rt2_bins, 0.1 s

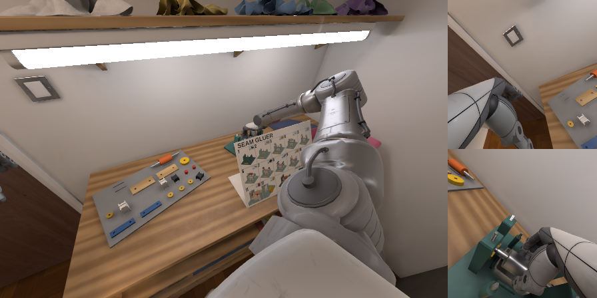R 554 -697 62, 0 0 -100, 100 0 0, 38, tips 14 22 134, 25 75 135, 7 76 135, -12 76 131. L 634 150 361, 0 0 -100, -100 0 0, 104, tips 9 10 133, 25 -112 135, 6 -113 135, -11 -113 131. Base. Head -44 41. Camera 116 -61 654, 54 -52 -66, -70 -72 0

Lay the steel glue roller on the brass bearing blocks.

0 128 128 128 128 128 128 141 127 126 128 128 131 128 128 129 128 128 129 128 128 128 128 128 128 128 0 128 128 128 128 128 128 128 128 128 128 128 128 128 128 128 128 128
